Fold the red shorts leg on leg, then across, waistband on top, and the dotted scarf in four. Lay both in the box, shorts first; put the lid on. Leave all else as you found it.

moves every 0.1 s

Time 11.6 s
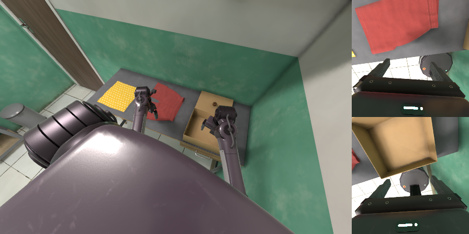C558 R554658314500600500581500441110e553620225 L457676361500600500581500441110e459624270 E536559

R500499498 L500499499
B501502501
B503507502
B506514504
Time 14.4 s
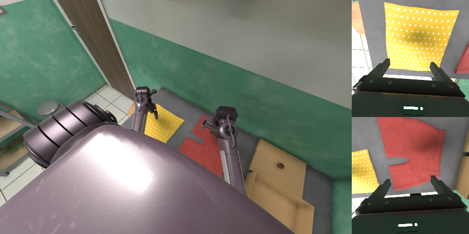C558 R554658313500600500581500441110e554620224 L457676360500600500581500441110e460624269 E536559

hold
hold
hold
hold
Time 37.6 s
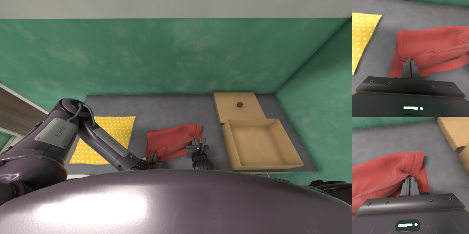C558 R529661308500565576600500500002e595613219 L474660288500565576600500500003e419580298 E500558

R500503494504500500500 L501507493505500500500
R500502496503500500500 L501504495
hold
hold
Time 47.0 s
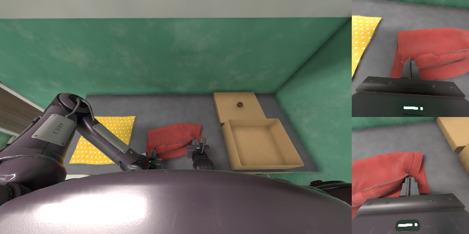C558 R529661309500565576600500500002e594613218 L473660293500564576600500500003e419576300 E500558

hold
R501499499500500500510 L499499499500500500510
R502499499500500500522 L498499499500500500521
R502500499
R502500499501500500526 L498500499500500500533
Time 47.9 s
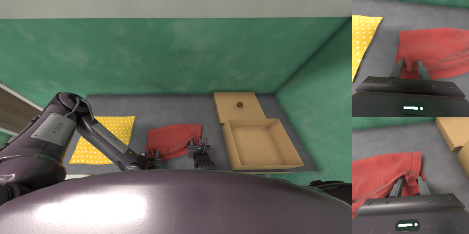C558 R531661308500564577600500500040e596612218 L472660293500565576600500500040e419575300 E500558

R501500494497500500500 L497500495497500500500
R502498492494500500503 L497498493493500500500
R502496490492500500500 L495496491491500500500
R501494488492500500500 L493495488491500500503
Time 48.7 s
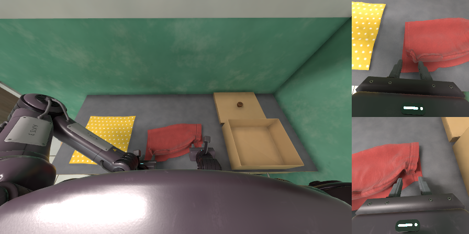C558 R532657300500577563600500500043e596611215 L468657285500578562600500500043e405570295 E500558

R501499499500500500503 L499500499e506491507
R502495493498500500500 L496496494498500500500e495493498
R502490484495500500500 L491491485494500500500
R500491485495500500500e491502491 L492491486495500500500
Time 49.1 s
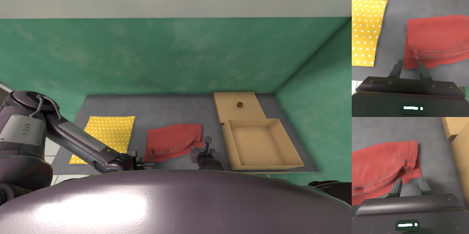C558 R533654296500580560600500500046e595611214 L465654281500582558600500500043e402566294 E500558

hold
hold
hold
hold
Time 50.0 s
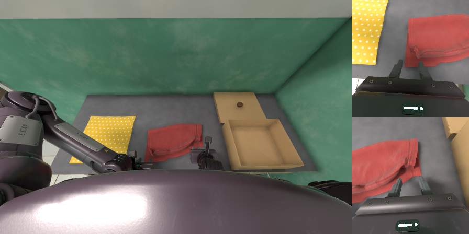C558 R533654295500581559600500500046e594612212 L465654281500582557600500500043e401566293 E500558

hold
hold
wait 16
R500496500e499498500 L500496499
R500489500e499491500 L500490499e498489499
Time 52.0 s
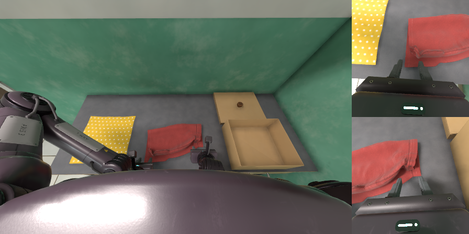C558 R533654296500581559600500500046e593612212 L465654281500582557600500500043e401566293 E500558

R500482499e499484500 L500482499e498482499
R500477498e497482500 L500476499e495479497
R500475499e496482500 L500475499e494479495
R500476499e497481501 L500477499e496479496
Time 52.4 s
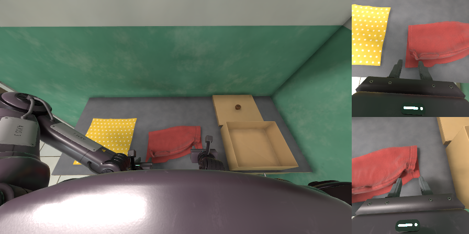C558 R533653296500581559600500500046e592611212 L465652281500582557600500500043e399564291 E500558

R501480499e500480501 L500480499e500479500
R500482499e501480501 L501482499e501480501
R501481499e499481500 L501481499e500480500
R501481499e499481500 L500481499e499481499
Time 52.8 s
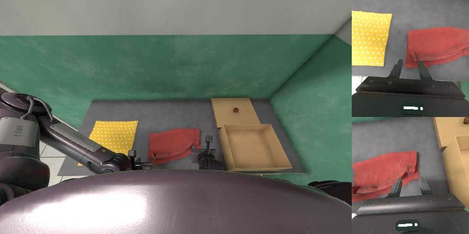C558 R533652296500581559600500500046e592612212 L465652281500582557600500500043e399565291 E500558

R500481499e500481501 L500481499e500481500
R500485499e503479501 L500485499e504481504
R500492499e504483501 L500492499e507486505
hold
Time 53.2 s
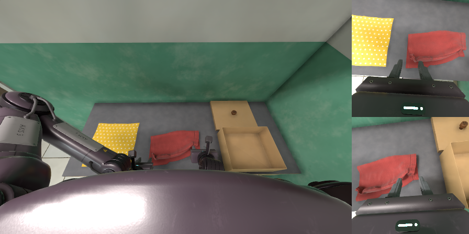C558 R533654296500581559600500500046e593612212 L465654281500582557600500500043e401566293 E500558

R501499500
hold
hold
R500501503499495498500 L501499511497500500500
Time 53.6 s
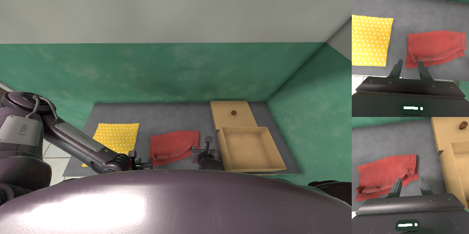C558 R533654296500581559600500500046e594612212 L464654281500582557600500500043e401566293 E500558

R500502507498491497500 L502500521494500499500
R500502507498492498500 L501500518495500499500
R500501504498495499500 L500500511497500500500
R501501502499496499500 L502499508498500500500
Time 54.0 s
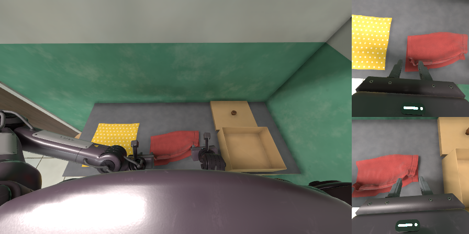C558 R533655299497583556599497511046e598610215 L465654288500586551600500500043e387568277 E500558

R501500501499496499500 L502499507
R501500501499497499500 L503499507499500499500
R500500503499497499500 L503499509498500499500e489523456
R500501503499496499500 L502499508498500500500e492529453
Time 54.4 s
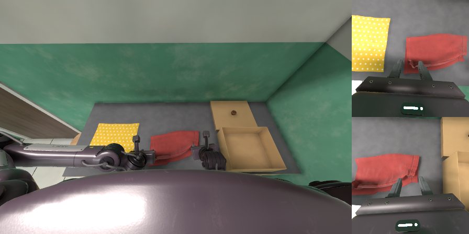C558 R533656300495584554599495516046e599609216 L466655292501587549600499500043e382576264 E500558

R500501502499496499500 L504498508499501500500e500530461
R500500501499497499500e505496499 L502498508499501500500e504528464
R501500502499497499500e504497499 L498498508498500500500e507526465
R501501503499496499500e501498496 L500498509e512527470
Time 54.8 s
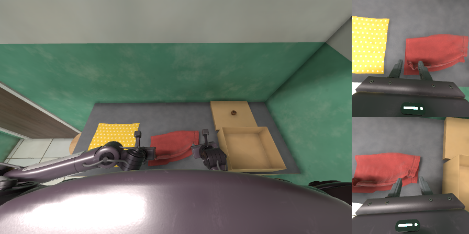C558 R533656302494585553597494522046e601608216 L466655295501589546600499499043e383588247 E500558

R500501502499496499500 L501499509499499500500e516529473
R500501501499496499500 L499499508498499501500e522533470
R500501503499495499500 L499499509497499500500e538541461
R500502504498493498500 L500499512496499500500e558549454
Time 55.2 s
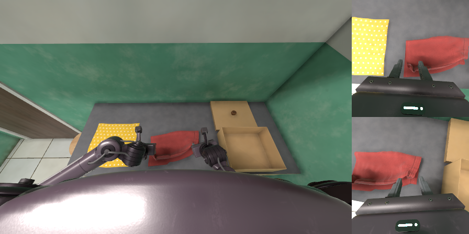C558 R533657303492586550596493528046e600608212 L466655299501591542600499499043e395603233 E500558

R500503505498492498500 L499499512496499501500e575547455
R500504506498491498500 L500499511496499501500
R500504505497491497500 L499501506495499501500
R500501503498494498500 L499501501496500500500e545509482
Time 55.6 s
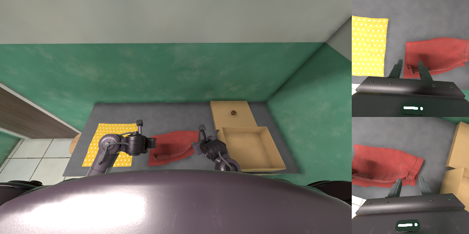C558 R533659306489588546591491539046e590611206 L466655304501593537600499500043e428619216 E500558

Le504498489
Le484494494
Le482494494
Le483494495
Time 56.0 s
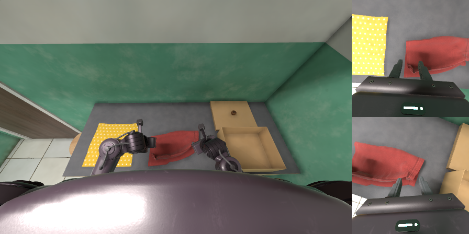C558 R533659306488589545590490543046e588612205 L466655304501594534600499500043e427618212 E500558

Le485494495
Le486494496
Le486495497
Le487495499
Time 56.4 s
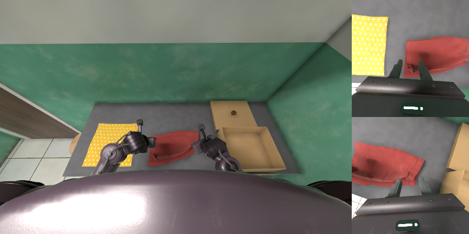C558 R533659306488589545590490543046e588611205 L466655304500594534600499500043e422615210 E500558

R500500499 Le485494499
Le482493499
Le478491500
hold
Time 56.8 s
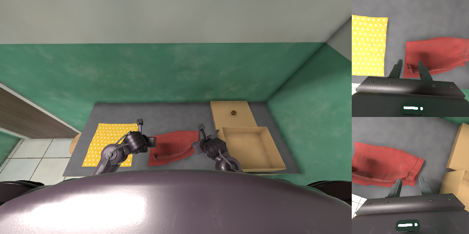C558 R533659306488589545590490543046e588611205 L466655304501594534600499500043e420615210 E500558

Le479492504
hold
R500500500500499500462 L500500500500501501465e495500507
R500502503498494498500 L501500501499508502500e510504498
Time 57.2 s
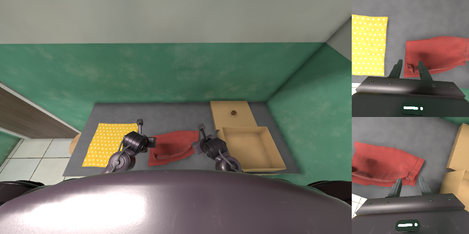C558 R533659307488589545590490543046e587612205 L466655304501594534600500499043e415613212 E500558

R499503505497489497500 L502501501498515502500
R499504505496488497500 L503502500497518502500
R500504505496487496500 L502502500497518503500
R499504506496487496500 L502503500497518503500
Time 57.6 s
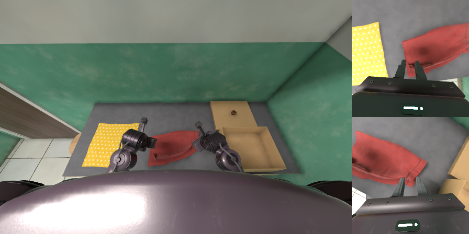C558 R533661309485592537580489559023e571616204 L467656305505596529597503474017e429616206 E500558

R499504506496487496500 L503503500497518503500
R499504506496487496500 L503504500497518503500
R499504506497487496500 L502504500497518503500
R499504505497488497500 L503504499497518503500
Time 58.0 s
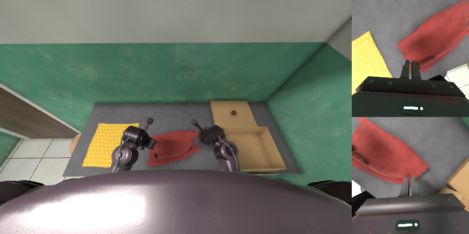C558 R532663312484594529565488575005e558619209 L468658305508597522585505448005e441618206 E500558

R499504505496488497500 L503505499497518503500
R499504505496487496500 L503506499497518503500
R499504505496487496500 L502507499497518503500
R499504505496487496500 L502507499497518502500
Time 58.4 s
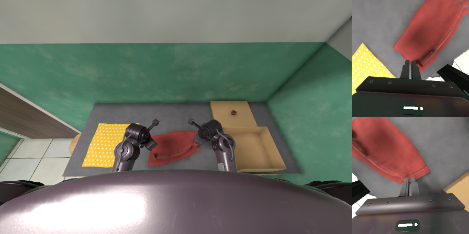C558 R532665315485597520549490587005e550621216 L469661305509598515567505426005e447619209 E500558

R499504505497488496500 L503507498497518502500
R499504504497488496500 L503507498497518503500
R500504504496487496500 L502507499498518503500
R500505504496487496500 L502508499498517503500
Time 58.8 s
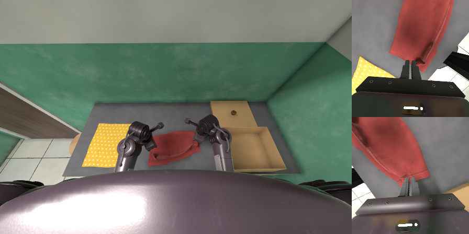C558 R532667317487599512530493595005e547622224 L470664304509599508544504410005e451620212 E500558

R499505504496487497500 L502509499497517503500
R499505504496487497500 L502508499497518503500
R500505503496488496500 L502508499497518502500
R500506502497488496500 L502509498497518502500
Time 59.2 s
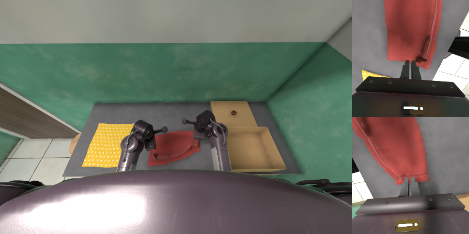C558 R531670319492600503511498599005e547623231 L471668304506600502518500402005e452621216 E500558

R500506502497487496500 L502509498497518503500
R500506502496487496500 L501509499497518503500
R500507502496487496500 L501509500497518503500
R500507502496487496500 L501509500497518503500
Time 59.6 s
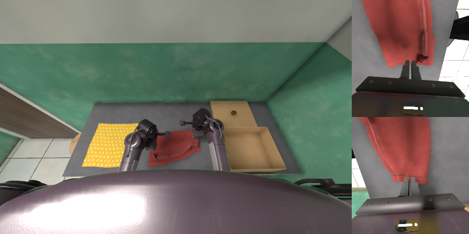C558 R531673320497600497493503600005e548623237 L472672304502600496493496400005e451622220 E500558

R501508501497489497500 L501510500497516502500
R501509500498494499500 L501511500498509501500
R500511500 L501512500
R499513501 L501513500
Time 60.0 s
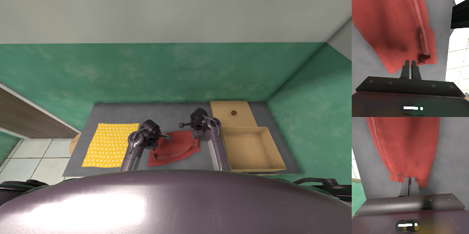C558 R531678321501600493481507598005e550623240 L472678304498600492475492403005e450623223 E500558

R499513500 L501512501501500500500
R500508500 L500507501
R500502500501500500500 L500502499
hold
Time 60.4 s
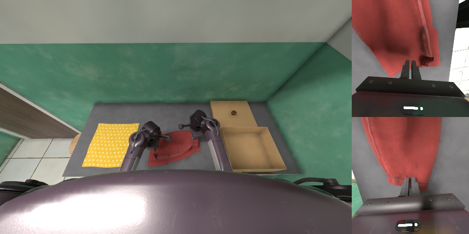C558 R531681321501600493481507598005e552624241 L472681305498600493475493403005e448623224 E500558

hold
hold
R500500499 L500501500
R501507499 L500507500
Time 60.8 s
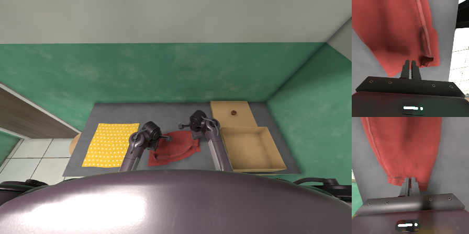C558 R531681321501600493480507598005e553624241 L472681305498600493475493403005e448623224 E500558

R501513499 L500513499
R501514500 L500515499
R501513500 L500513499
R501511499 L500510499
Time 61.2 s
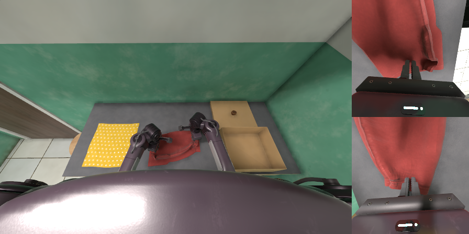C558 R532688321501600493480507598005e556624242 L472688305498600493475493403005e445624225 E500558

R500509498500500500500 L500508499
R500507499 L500507499
R500505499 L500506500
R500503499
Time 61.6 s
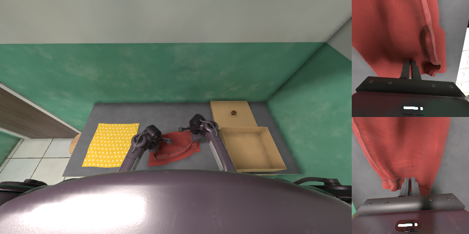C558 R532691321501600493480507598005e558624243 L473691305498600493475493403005e443624226 E500558

R500501499
hold
L500500499
R500501499500500500508 L500500499500500500510
hold
L500501499
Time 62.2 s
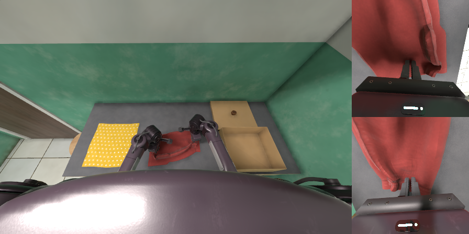C558 R532691321501600493480507598005e559624244 L472691305498600493475493403005e443624226 E500558

hold
hold
hold
R500501499500500500508 L500500500500500500509
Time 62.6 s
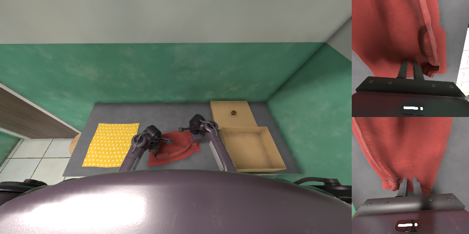C558 R532691321501600493481507598013e559624244 L472692305498600493475493403015e443624227 E500558

R500500498 L500500498
R501500496500500500508 L499500496500500500509
R501501495 L499500494
R501501495500500500508 L499500494500500500509
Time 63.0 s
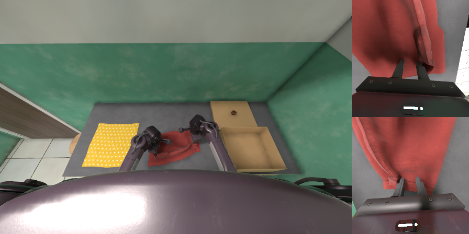C558 R532691320501600494481507598028e559624242 L472691304498600493475493403033e443623225 E500558

R501500494 L499500494
R501500494500500500508 L499500494500500500510
R501501494 L498500494
R501500494499500500508 L498500495500500500509
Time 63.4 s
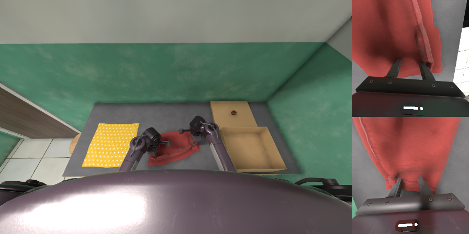C558 R532691319501600494480506598044e559624241 L472691302498600493475493403052e442623223 E500558

R502500494499500500500 L499500494
R501501494500500500508 L499500494500500500509
R501501494 L498500494
R501500494500500500508 L498500495500500500509
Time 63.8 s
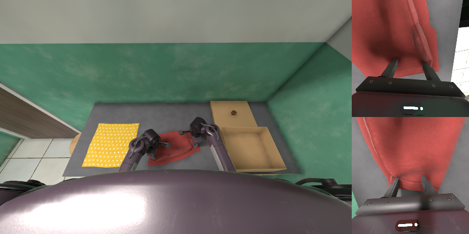C558 R532691317501600494480506598059e559624239 L471691299498600493475493403069e441623221 E500558

R502500494 L499500495
R501501495499500500507 L499500495500500500510
R501501494 L498500494
R501500494500500500508 L498500494500500500509
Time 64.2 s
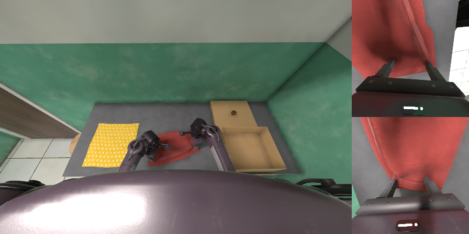C558 R533691315501600493480507598074e559624237 L470691297498600494475493403087e441622219 E500558

R501500494 L499500494
R501500495 L499500494
R501500495 L499500494
R501500494 L499500494499500500500
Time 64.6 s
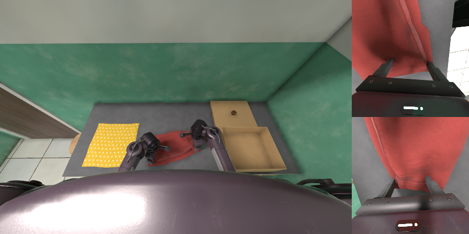C558 R533691313501600494480506598082e560624235 L470691295498600494475493403096e440622217 E500558

L499500496
R501500498
L500500499
hold
R500499499 L500499499
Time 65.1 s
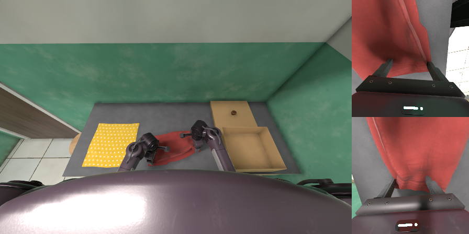C558 R533691312501600494480506598082e560624234 L470691294498600493475493404096e440621216 E500558

R500494499 L500494499
R500488499 L500488499
R500484499 L500484499
R500483499 L499483499
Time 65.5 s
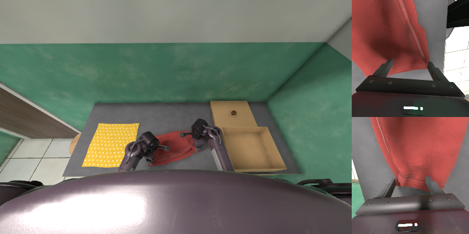C558 R533686312501600493480507598082e557624233 L469686294498600493475493404096e442621215 E500558

R502482499 L498482500
R504481500 L497481501
R507480501 L493480502
R510479501 L491479502
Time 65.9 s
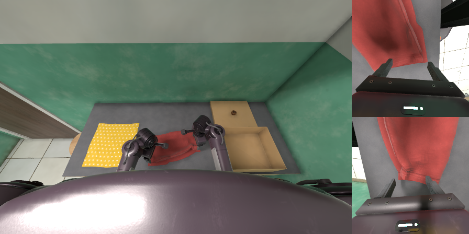C558 R535678312501600493480507598082e551624231 L468678295498600493475493404096e448621213 E500558

R513479500 L489478502e511499498
R514479500e491498499 L488479502e510499499
R509487500e497499500 L492488501e507500501
Re500500501 L497496500
